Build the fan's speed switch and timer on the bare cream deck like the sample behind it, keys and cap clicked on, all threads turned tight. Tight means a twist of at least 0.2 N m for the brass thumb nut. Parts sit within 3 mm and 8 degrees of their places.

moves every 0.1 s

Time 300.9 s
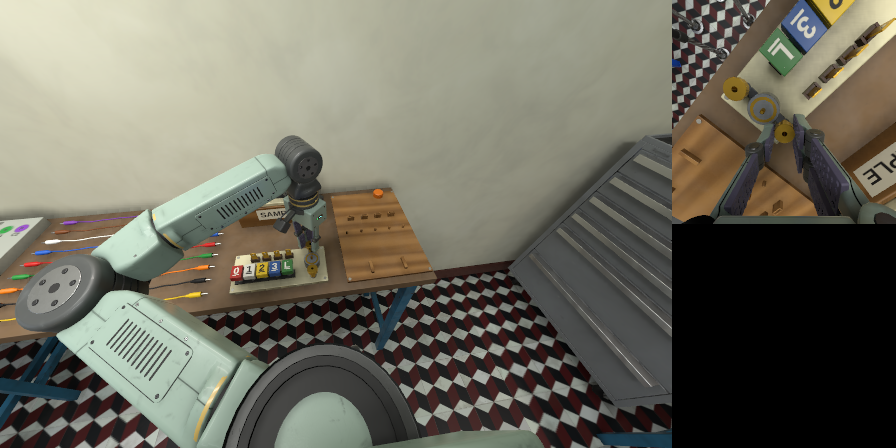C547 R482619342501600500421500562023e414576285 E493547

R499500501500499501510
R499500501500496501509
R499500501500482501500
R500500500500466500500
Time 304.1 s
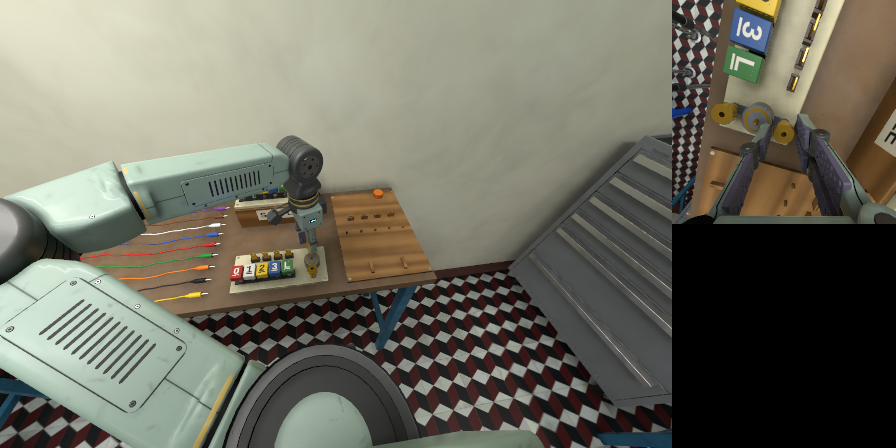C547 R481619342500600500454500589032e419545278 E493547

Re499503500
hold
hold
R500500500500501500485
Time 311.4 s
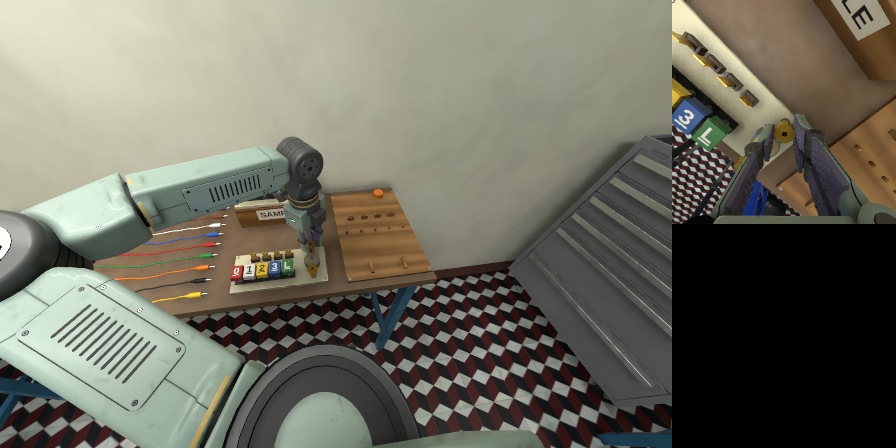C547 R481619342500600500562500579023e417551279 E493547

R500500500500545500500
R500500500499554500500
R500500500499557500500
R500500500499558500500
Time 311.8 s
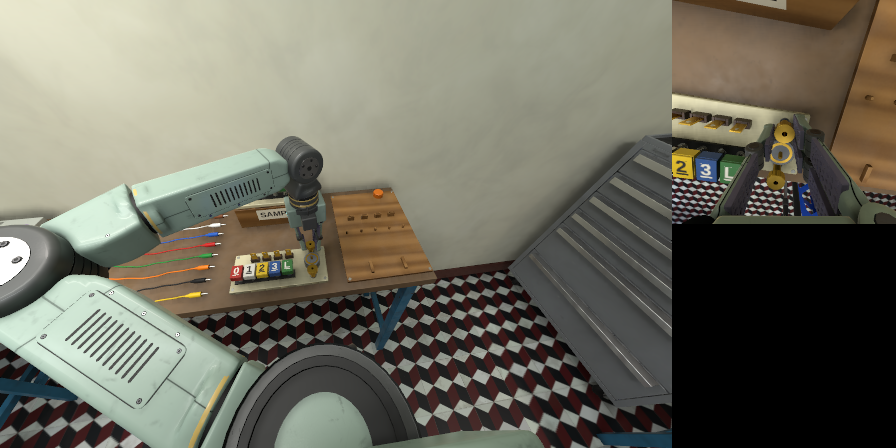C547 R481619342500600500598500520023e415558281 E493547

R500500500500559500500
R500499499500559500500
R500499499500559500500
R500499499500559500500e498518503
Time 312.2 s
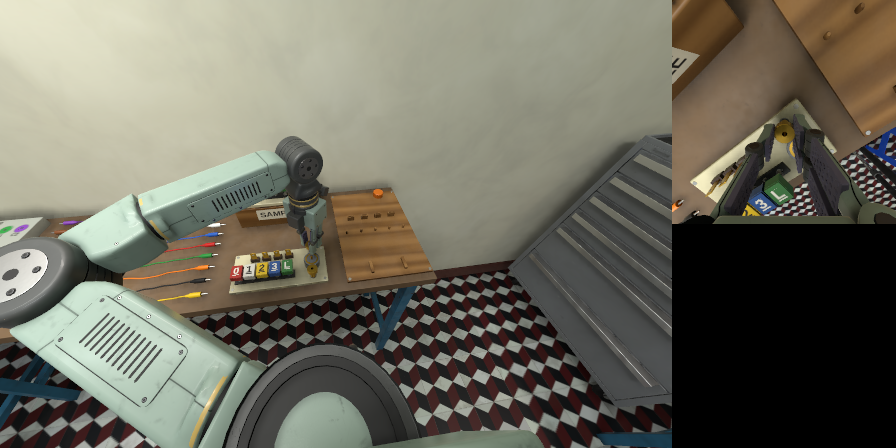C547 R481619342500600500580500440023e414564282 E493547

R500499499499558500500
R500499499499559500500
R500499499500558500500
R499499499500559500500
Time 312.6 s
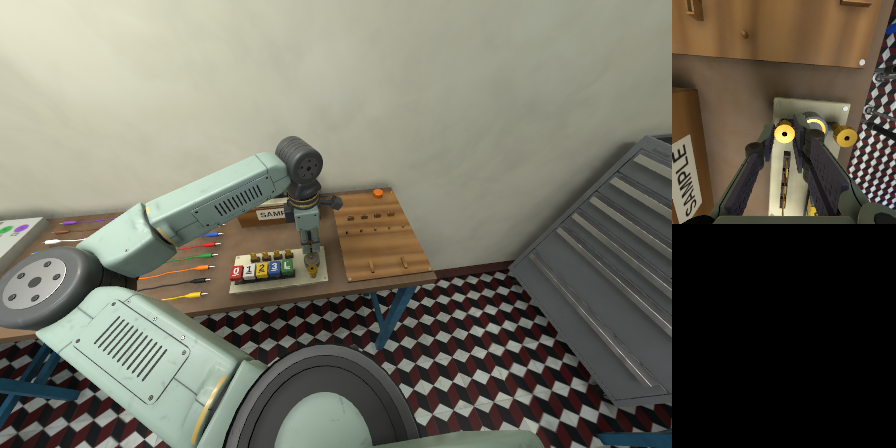C547 R481619342500600500511500401023e414571283 E493547

R499499499500559501500e500496499
R499499499499559501500
R499499500500560501500
R499499500500560501500e500503501
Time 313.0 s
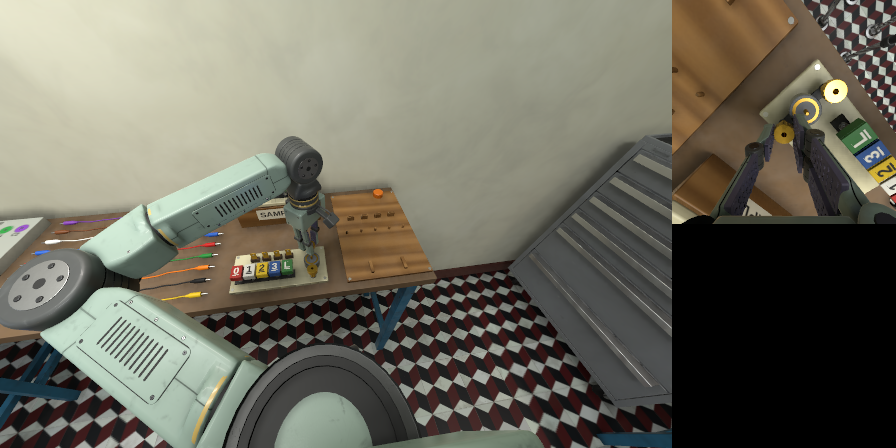C547 R482619342501600500435500424023e414572284 E493547

R498500501500554501500e500490498
R499500501500544500500
R499499499500527500500
hold
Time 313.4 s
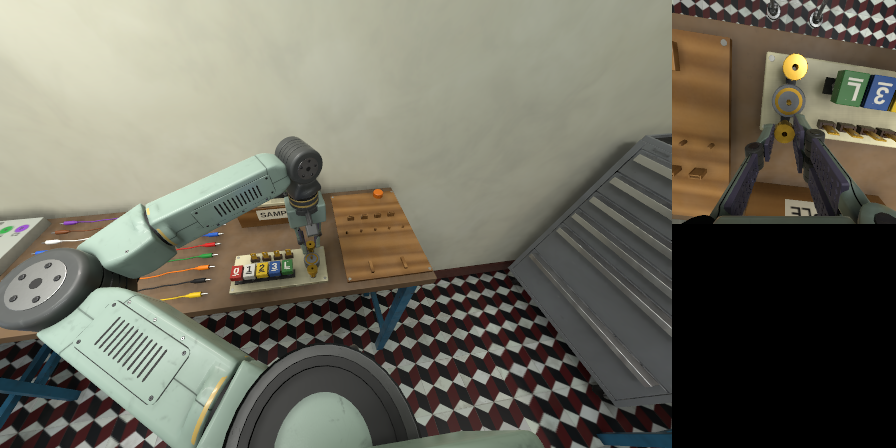C547 R482619342501600500403501475023e414571283 E493547

hold
hold
R499500500500500501517
hold
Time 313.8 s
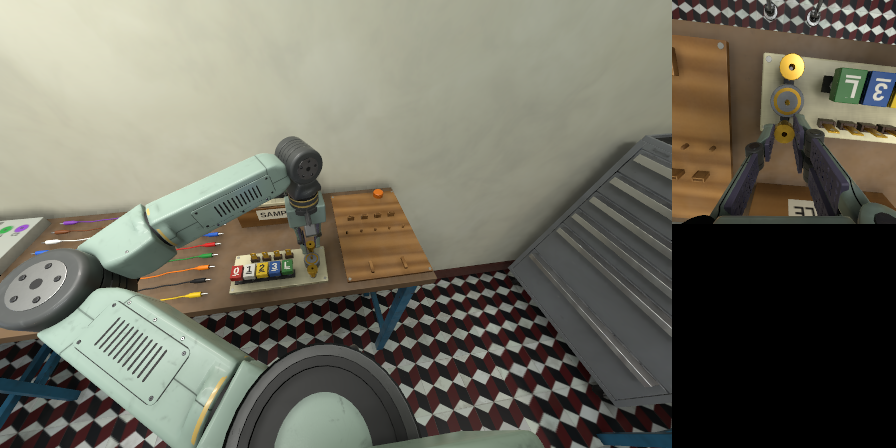C547 R481619342501600500403501476024e414571283 E493547

hold
hold
hold
hold
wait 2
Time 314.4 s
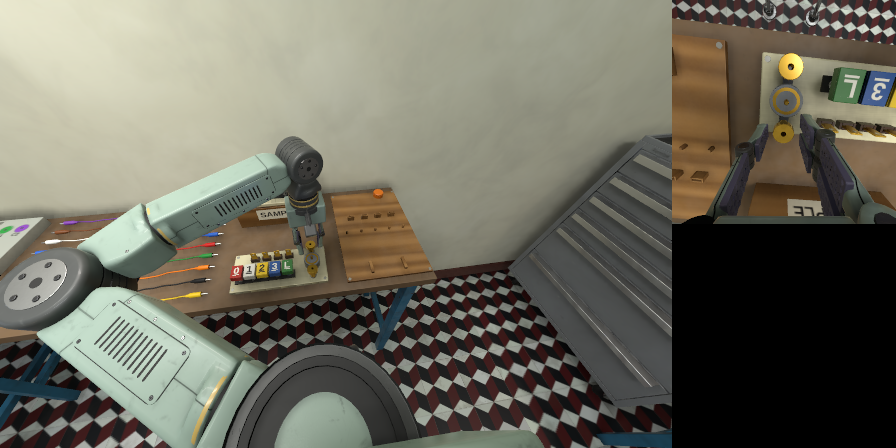C547 R481619342500600500403500476040e414570283 E493547

R500493501
R501486502500499500500
R507482507500496500500
R514483514500491500500
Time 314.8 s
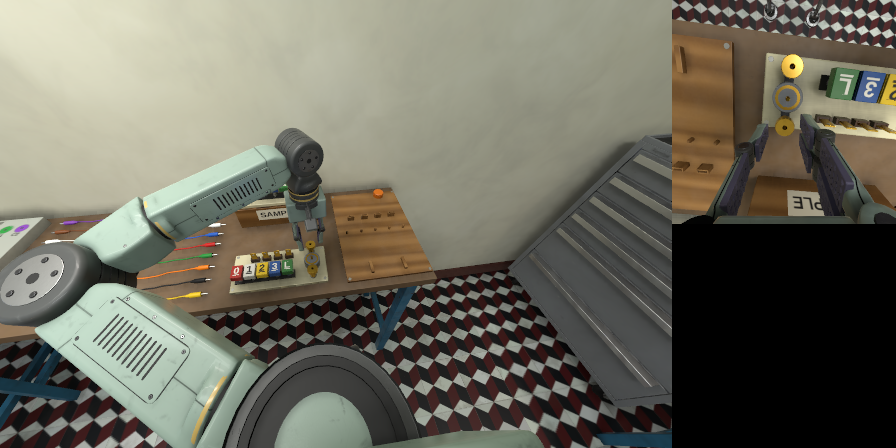C547 R482615343500600500403500474040e415568285 E493547

R523489526500482500500
R533496537500475500500
R541500546500469500500
R546500551501466500500
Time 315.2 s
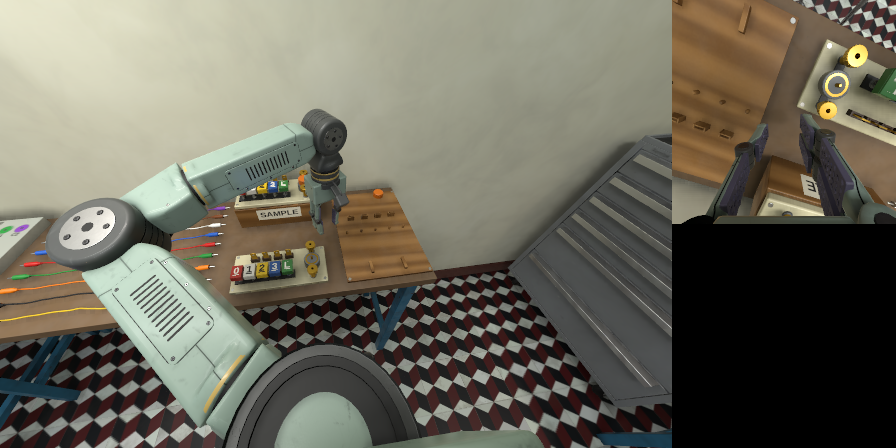C547 R495612357500600499417499445040e425562301 E493547

R548500554501463500500
R549500555501462500500
R548500554501463500500
R549500554502463500500
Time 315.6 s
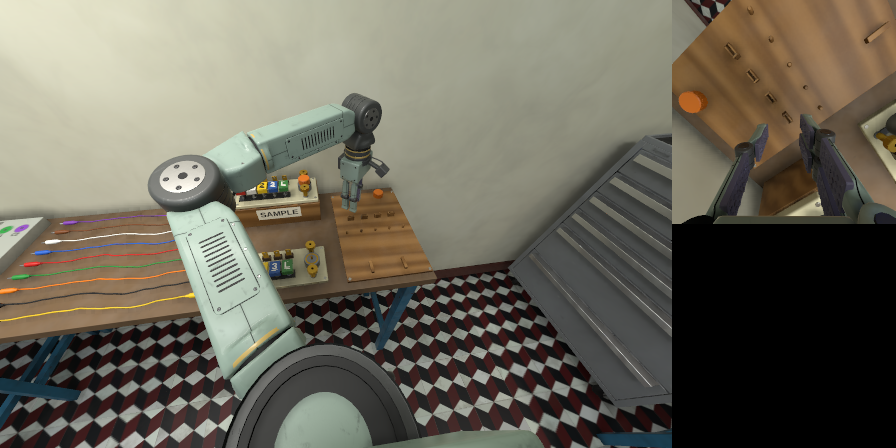C547 R514612379500600499455499411040e447558320 E493547

R548500553502464500500
R544501549502467500500
R536507541502472500500
R528514532501478500500
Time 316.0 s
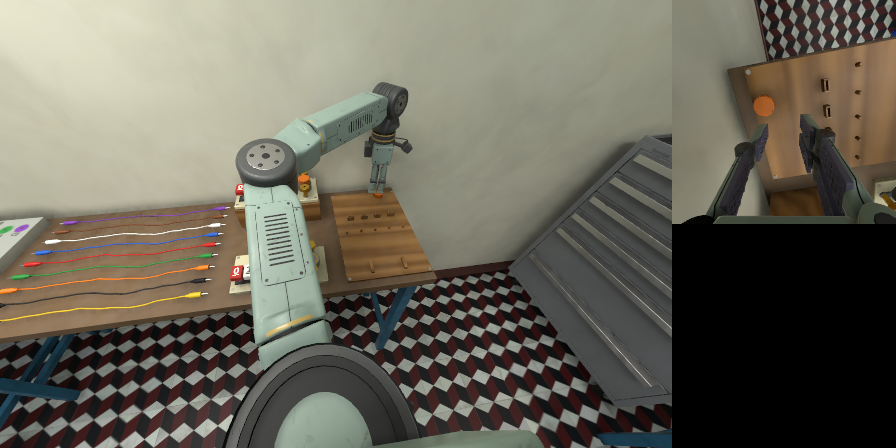C547 R532613399500600499500499400040e472559332 E493547

R516517520501486500500
R508516510
R502510504502498499500
hold
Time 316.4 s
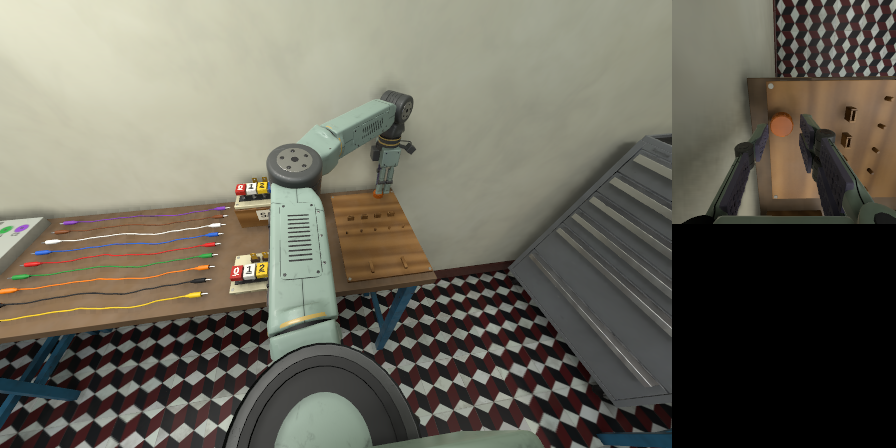C547 R537618404500600500513500401040e480563334 E493547

hold
R500500500500500500500
R500501500
hold
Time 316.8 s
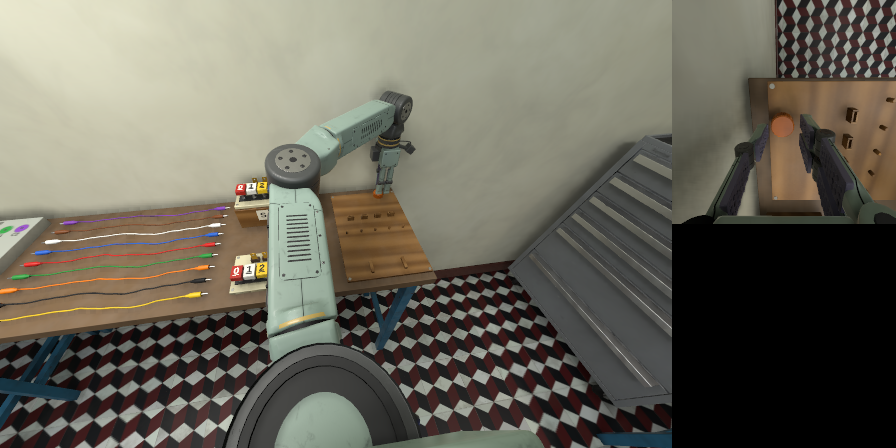C547 R537619404500600500513500401040e479563334 E493547

hold
hold
R499502501500500500506
R499504501
R499511501
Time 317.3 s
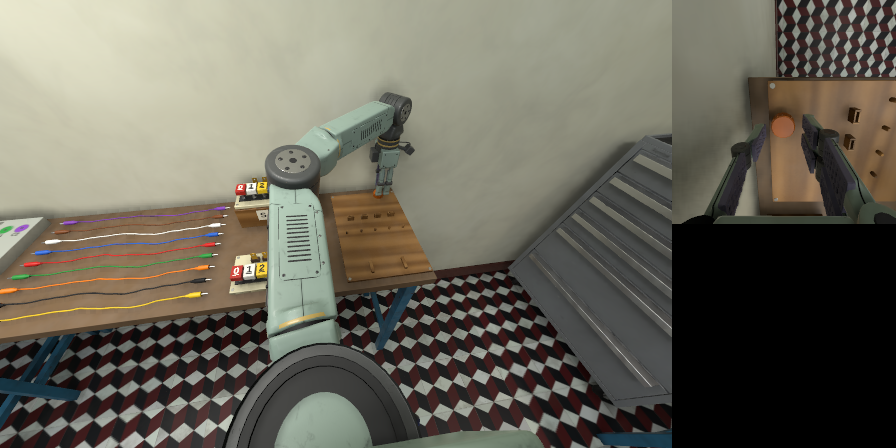C547 R537620404500600500513500401046e479563334 E493547

R500516501
R500516500
R500512500
R499506500
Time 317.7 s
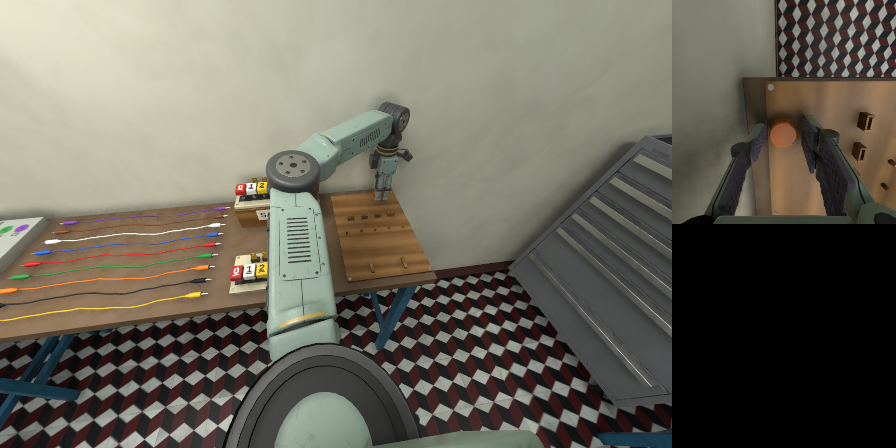C547 R537626404500600500513500401046e479566335 E493547

hold
hold
hold
R500500500500500500476
hold
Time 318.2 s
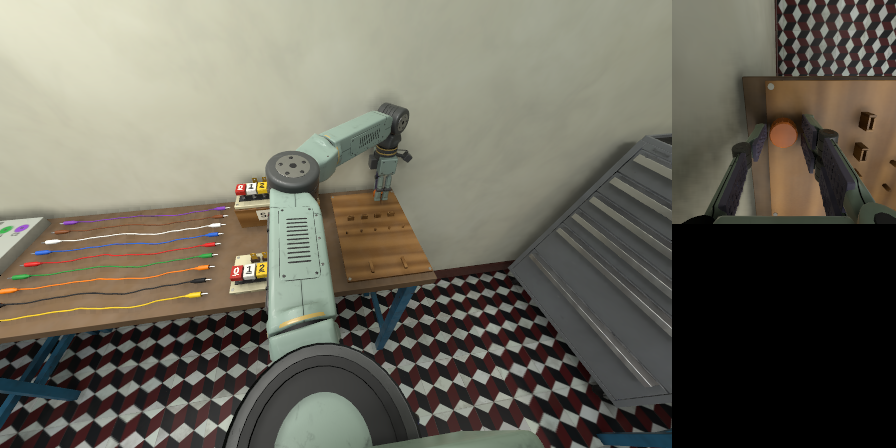C547 R536626404500600500513500401041e479566335 E493547

hold
hold
hold
hold
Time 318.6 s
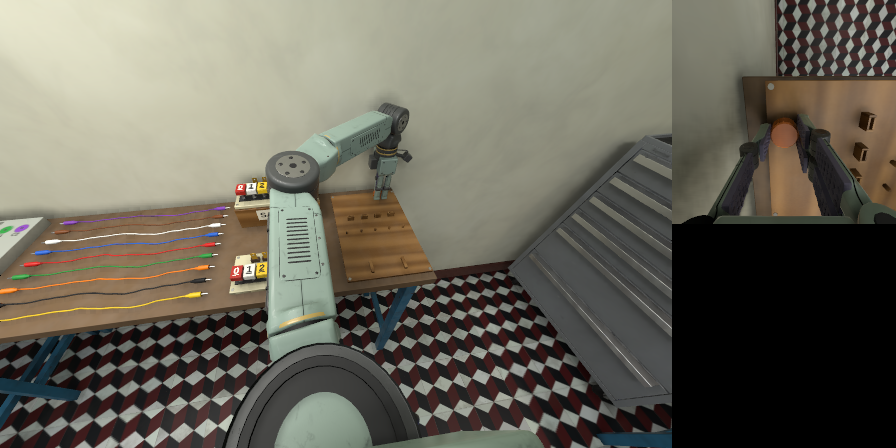C547 R536626404500600500513500401032e479566335 E493547

hold
hold
hold
hold
R500493499500499500500
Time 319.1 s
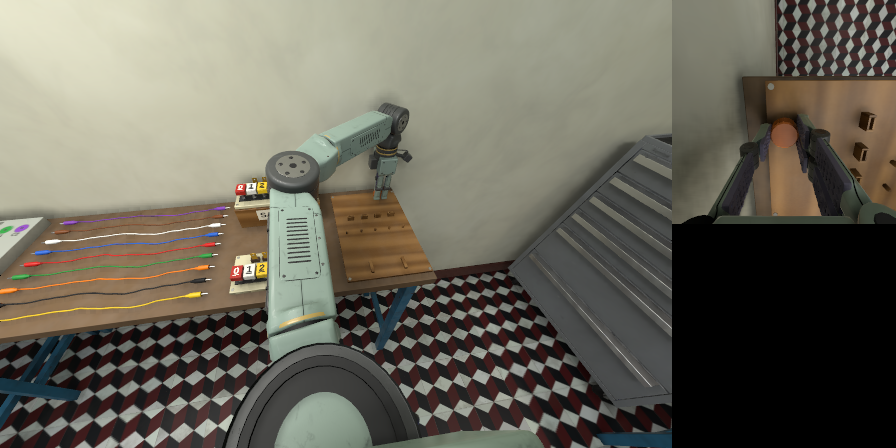C547 R536626404500600500513500401031e479566335 E493547

R498485497500498500500
R493474491500494500500
R486469483500489500500
R478471470500481500500
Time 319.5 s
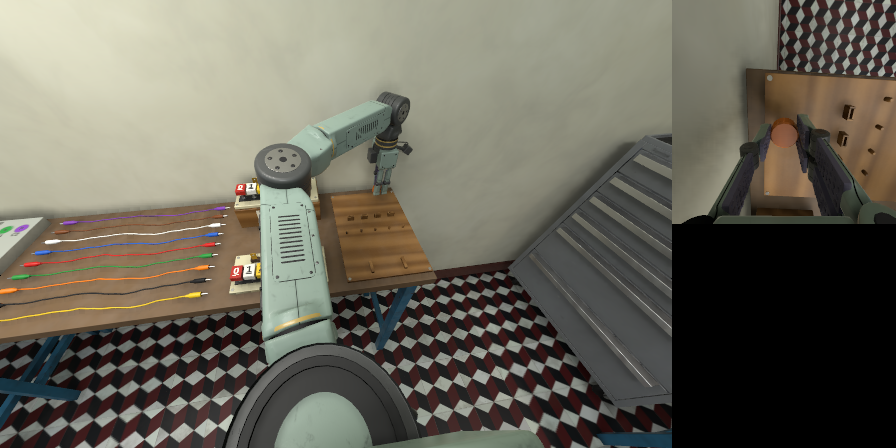C547 R534617401500600501522501402031e474561333 E493547

R470478460499475500500
R463488451499469500500
R458495446499466500500
R457500443499465500500
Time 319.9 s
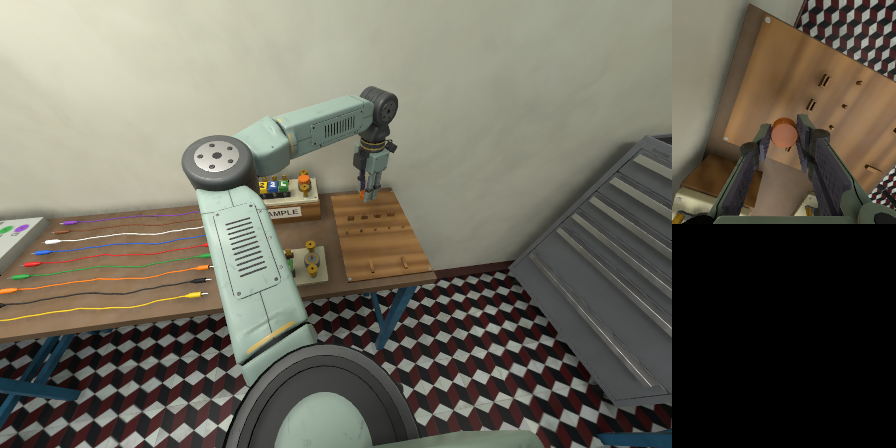C547 R520611382500600501559501419031e452553321 E493547

R457501443499464500500e447491457
R457501442498463499500e449499455
R456500443499463499500e453498450
R457500443499464500500e457499447
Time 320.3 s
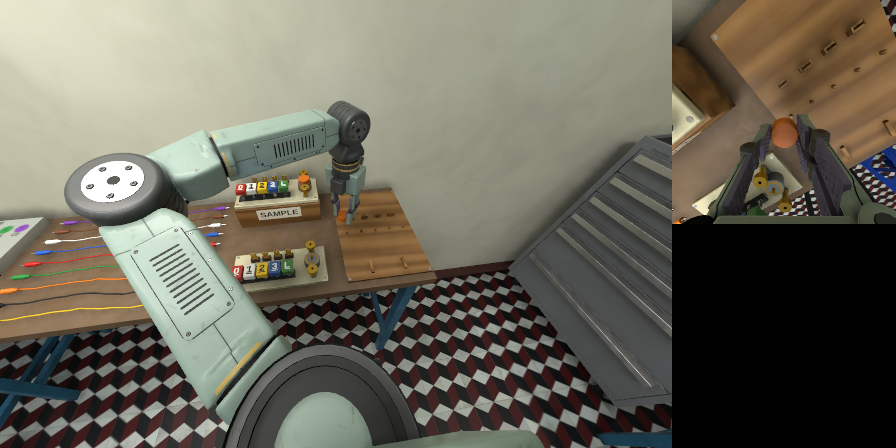C547 R502611359500600501591500458031e431550302 E493547

R458501444498465500500e460507446
R463500451498469500500e468507449
R468501458499473500500
R478504470499481500500
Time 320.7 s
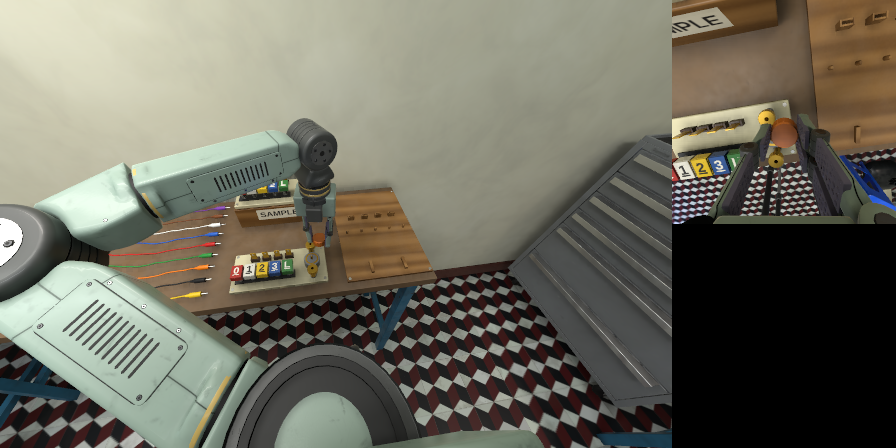C547 R486611339500600501600500501031e417551280 E493547

R486508480499487500500
R493512491
R497513496
R499509499
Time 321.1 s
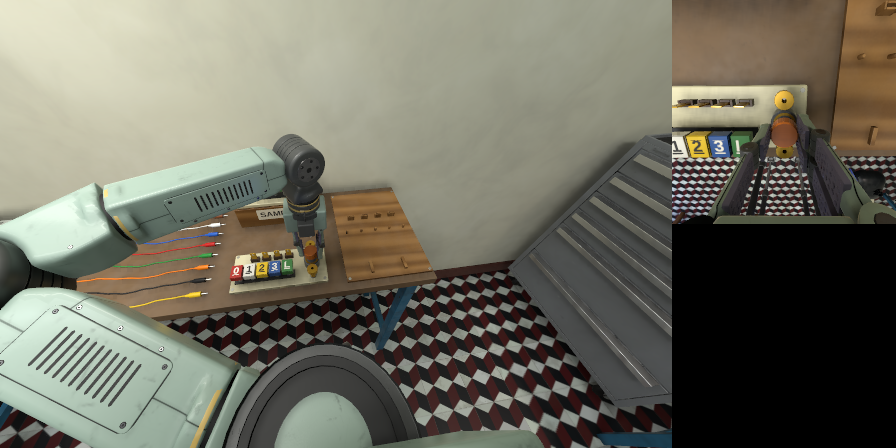C547 R483615333500600500599500513031e414552274 E493547

R500503500500499500500
hold
hold
hold
R500501501
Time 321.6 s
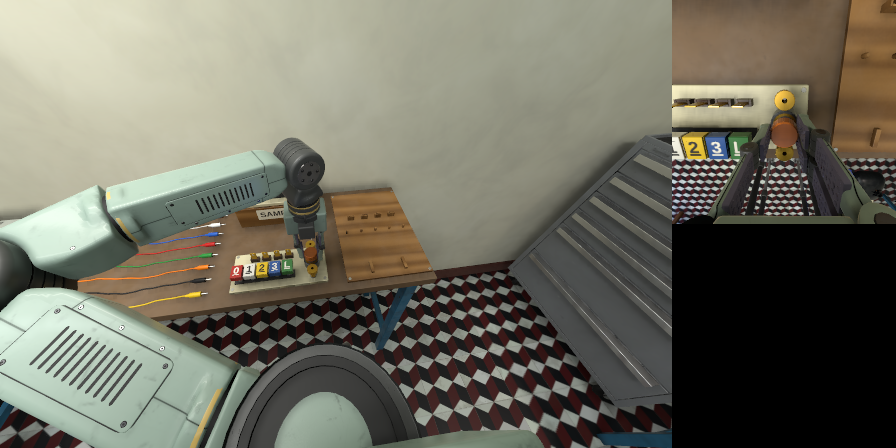C547 R483616333500600500599500514031e414552274 E493547

R500502502
R500505501
R500507500
R500507500
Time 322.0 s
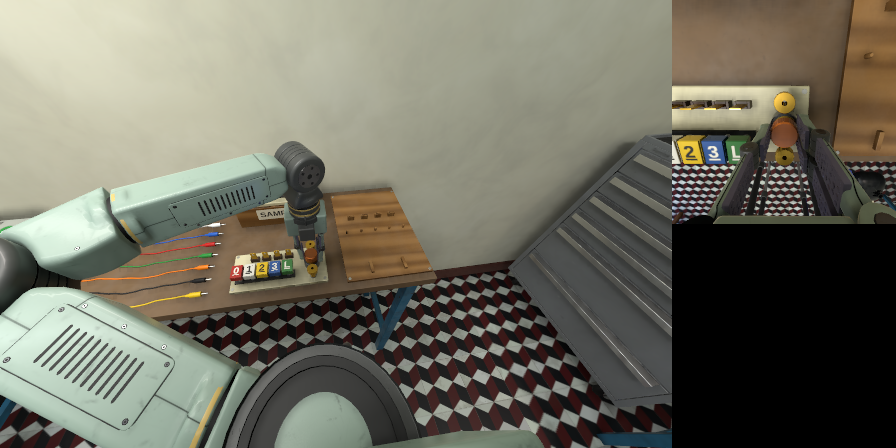C547 R483618333500600500599500514031e414553274 E493547

R500506500
R500507500
R500509500
R499512500
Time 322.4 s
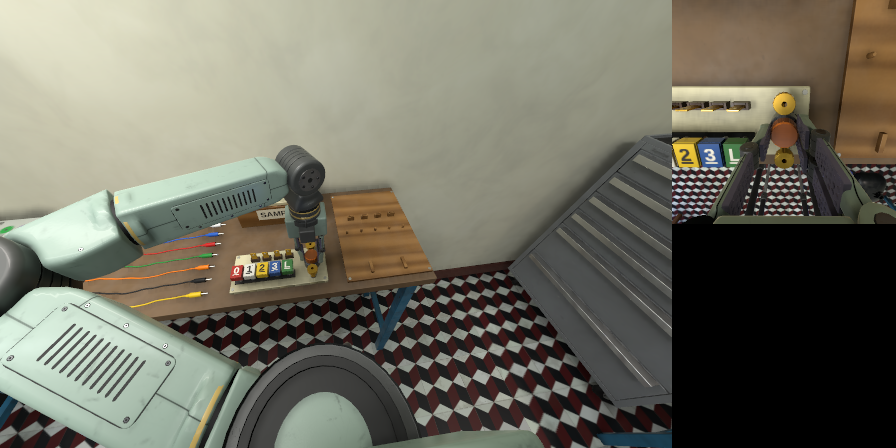C547 R483619334500600500599500513032e414554275 E493547

R499514500
R499515500
hold
hold
R499509501
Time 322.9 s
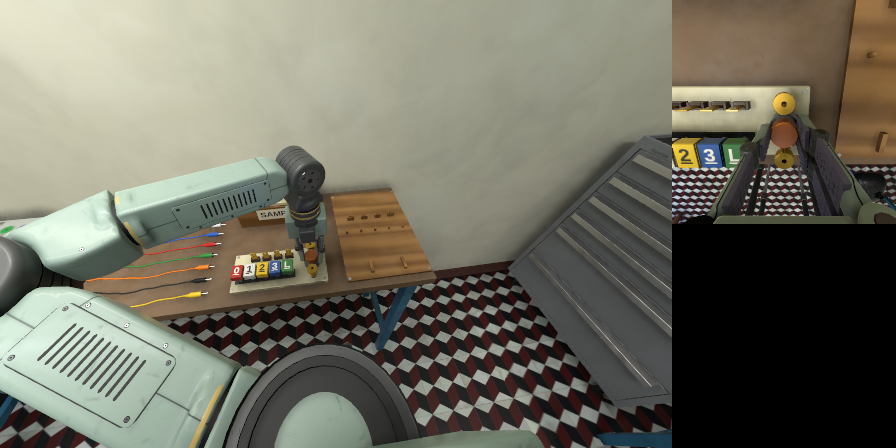C547 R483619334500600500599500513031e414554276 E493547

R499504500
R499500500
R499498500
R499497501
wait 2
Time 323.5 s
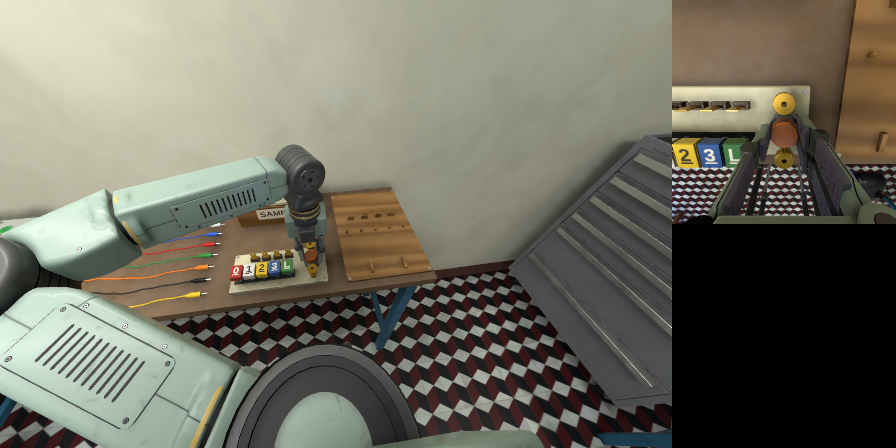C547 R483619333500600500599500513031e414554275 E493547

R499497501500500500518
hold
hold
hold
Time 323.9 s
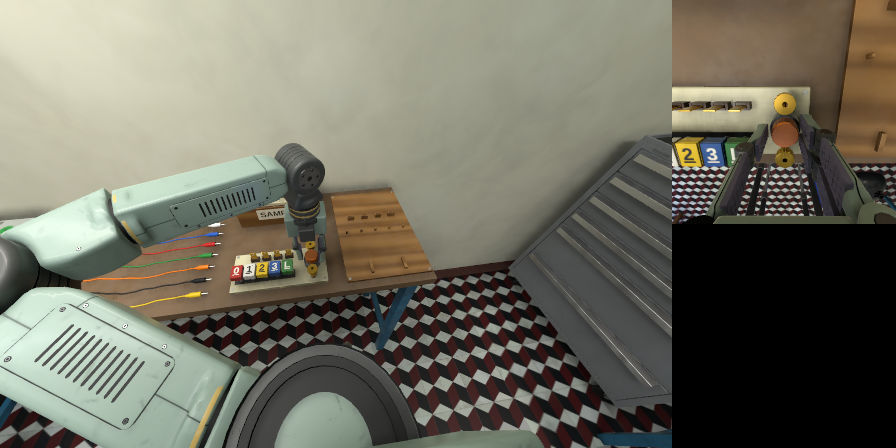C547 R482618334500600500599500513044e414553275 E493547

hold
hold
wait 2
R501495499
R501488499
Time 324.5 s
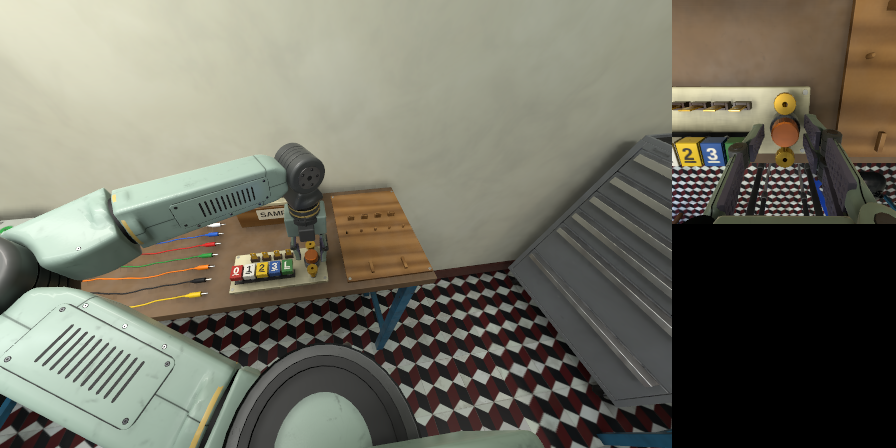C547 R483618333500600500599500513050e414553274 E493547

R500477500
R500468500
R500462500
R500463500
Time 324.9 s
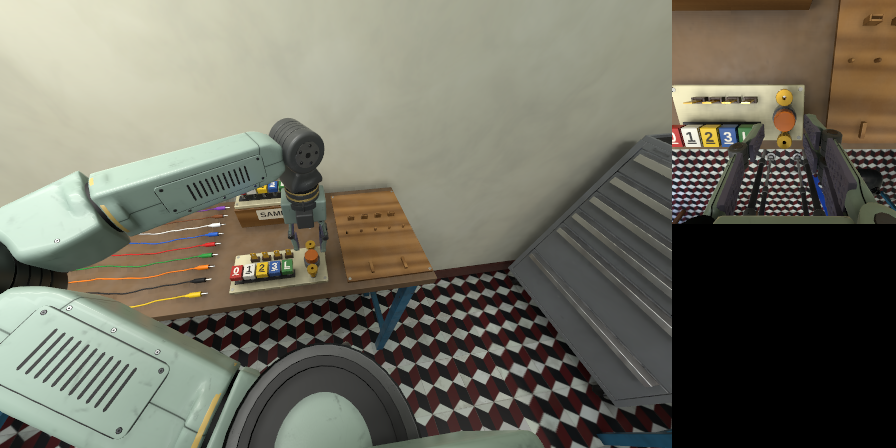C547 R483606333500600500599500513050e415548273 E493547

R500471500
R500483500
R500493500
R500498500
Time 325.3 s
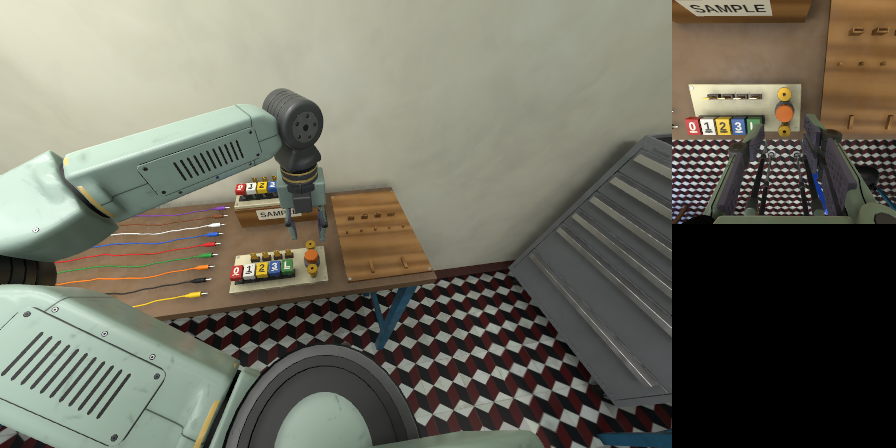C547 R483597333500600500599500513050e417544272 E493547

hold
hold
hold
hold
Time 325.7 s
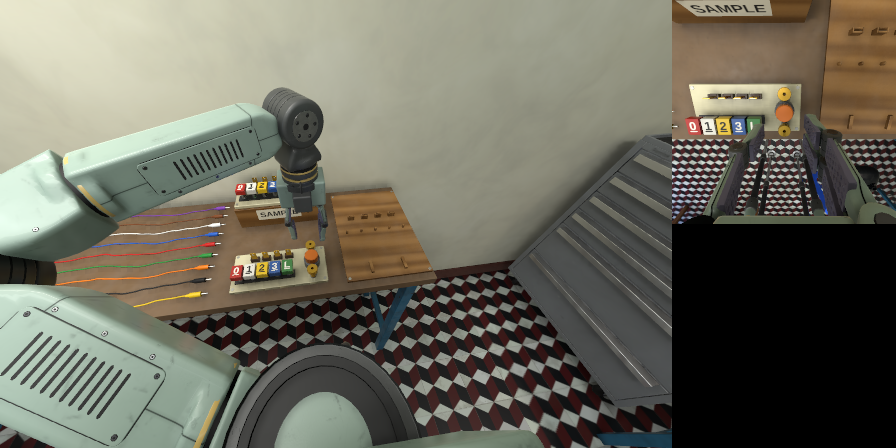C547 R483597333500600500599500513050e417544272 E493547

hold
hold
hold
hold
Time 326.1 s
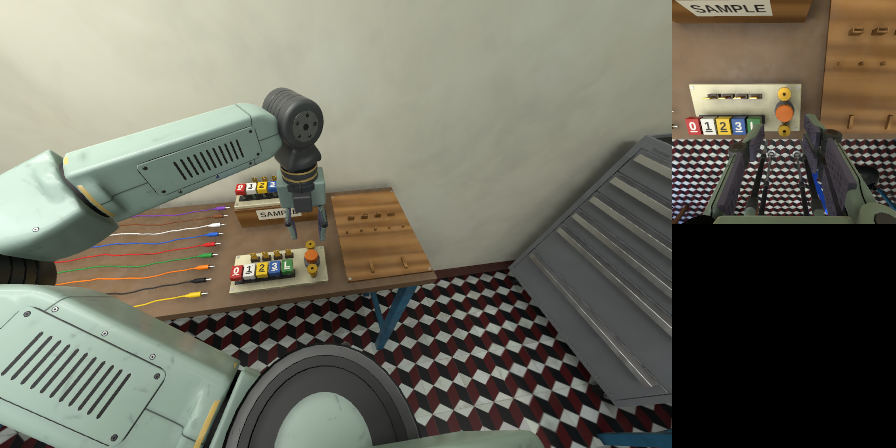C547 R483597333500600500599500513050e417544272 E493547

done
